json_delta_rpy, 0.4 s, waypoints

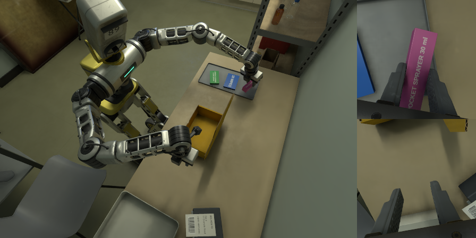R 527 -237 211, 0 0 -100, 100 0 0, 39. L 636 398 78, 19 27 -94, 93 -35 8, 29. Base. Camera 654 -424 908, -28 42 -86, 87 49 -5

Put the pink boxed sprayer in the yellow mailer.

{"right": {"position": {"x": -0.1, "y": 0.0, "z": -0.1}}, "left": {"position": {"x": -54.0, "y": -63.8, "z": 44.2}, "rotation": {"roll": 0.5, "pitch": 1.3, "yaw": -14.5}, "grip": 0.18}, "base": {"forward": -0.1, "left": 0.0, "turn_left": 0.0}}
